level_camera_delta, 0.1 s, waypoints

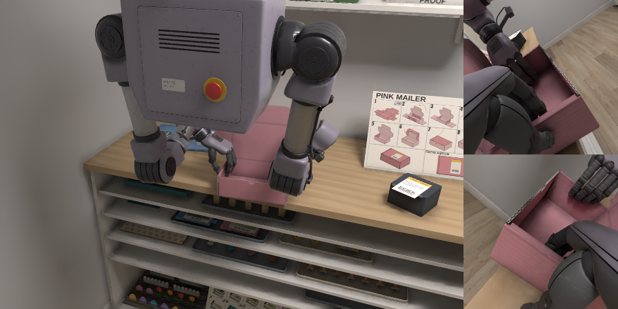R 203 709 1182, 3 100 -6, -98 5 21, 56, tips 15 11 124, 24 82 126, 5 82 125, -14 83 121, -36 83 110. L -21 672 1228, 14 99 -8, -96 15 24, 10, tips 15 -33 124, 22 -60 125, 5 -56 125, -12 -58 122, -30 -57 110. Base. Camera 1593, 0 44 90, 100 -1 0

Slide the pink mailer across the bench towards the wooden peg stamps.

R500504500501500500502t500499500i500501500m500501500r500501500l500500500 L500501500500500500498t500501500i500505500m500500499r501506499l500501500 B499501500
